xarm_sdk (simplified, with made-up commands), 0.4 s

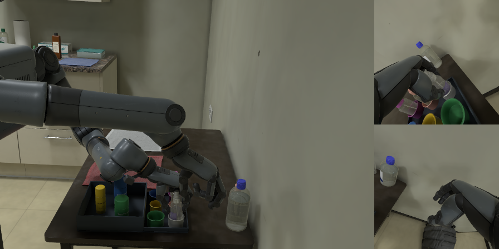R 700 -150 966, 0 0 -100, 100 0 0, 44, tips 17 16 124, 26 77 125, 6 77 124, -13 41 66. L 615 23 818, 24 3 -97, -95 -22 -24, 29, tips 17 -23 123, 26 -69 125, 6 -67 124, -14 -43 56. Base. Camera 771 -869 1420, -14 93 -35, 98 18 6
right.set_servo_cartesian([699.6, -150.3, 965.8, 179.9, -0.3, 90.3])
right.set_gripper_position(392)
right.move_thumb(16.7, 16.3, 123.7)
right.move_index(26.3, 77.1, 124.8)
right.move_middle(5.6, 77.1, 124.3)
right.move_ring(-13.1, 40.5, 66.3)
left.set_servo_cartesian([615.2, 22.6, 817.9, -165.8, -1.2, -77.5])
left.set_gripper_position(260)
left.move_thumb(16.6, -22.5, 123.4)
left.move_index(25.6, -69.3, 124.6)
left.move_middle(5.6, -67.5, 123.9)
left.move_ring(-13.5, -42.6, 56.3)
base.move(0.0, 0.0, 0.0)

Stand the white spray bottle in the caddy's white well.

right.set_servo_cartesian([699.7, -150.1, 965.8, 179.9, -0.3, 90.3])
right.set_gripper_position(390)
right.move_thumb(16.8, 16.0, 123.7)
right.move_index(26.6, 77.2, 124.8)
right.move_middle(5.6, 76.5, 124.3)
right.move_ring(-13.3, 40.6, 65.6)
left.set_servo_cartesian([615.6, 22.4, 821.4, -165.8, -1.3, -77.5])
left.set_gripper_position(315)
left.move_thumb(16.6, -18.6, 123.6)
left.move_index(25.6, -72.1, 125.0)
left.move_middle(5.6, -71.5, 124.1)
left.move_ring(-13.4, -42.2, 56.7)
